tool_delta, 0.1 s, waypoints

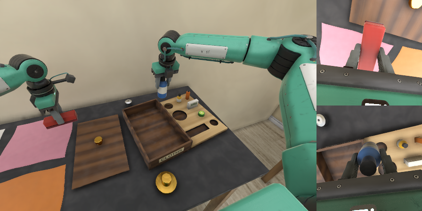R 21 369 589, -10 98 19, 91 1 42, 44. L -385 400 398, 0 100 1, 43 1 -90, 35. Base. Head -20 40. Camera 527, 0 65 76, 100 0 0

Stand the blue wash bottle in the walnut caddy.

R483528504500500499498 L500500500500500500495 B501499500 E500500
